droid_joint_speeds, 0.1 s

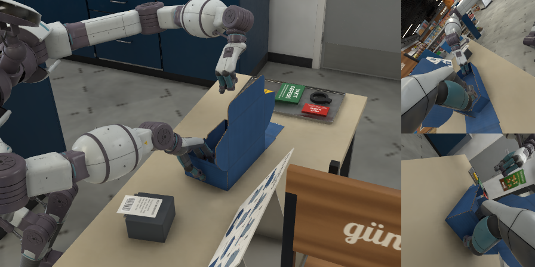R joints 133 50 -104 108 72 -36 -11, 813 -116 34, 44 -10 -89, 32 94 5, 3, tips 22 47 150, 29 70 153, 6 71 153. L joints 127 41 -77 75 118 -80 -73, 856 178 168, 20 -4 -98, 23 97 0, 0, tips 48 -79 127, 30 -53 79, 8 -50 81. Torso joints 276. Base. Camera 1119 -1366 1084, -20 80 -57, 98 21 -4

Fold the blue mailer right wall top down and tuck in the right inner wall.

[0.00, 0.00, 0.00, 0.00, 0.00, 0.00, 0.00, 1.00, 0.000, 0.000, 0.000, 0.000, 0.000, 0.000, 0.000, 0.000, 0.000, 0.00, -0.01, 0.00, -0.02, 0.00, -0.01, -0.01, 1.00, 0.000, 0.000, 0.000, 0.000, 0.000, 0.000, 0.000, 0.000, 0.000, 0.000, 0.000, 0.000, 0.00]
